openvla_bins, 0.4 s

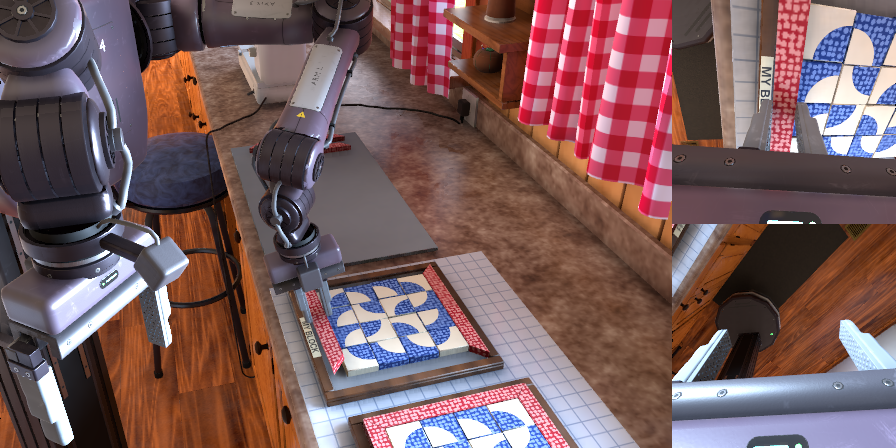R -185 125 567, 2 85 53, -44 48 -76, 110. L -30 138 1096, 19 81 56, 94 -31 13, 22. Base. Camera 762, -2 -85 -53

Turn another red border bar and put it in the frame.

128 128 128 128 128 128 255 128 135 127 128 131 129 38 128 128 128
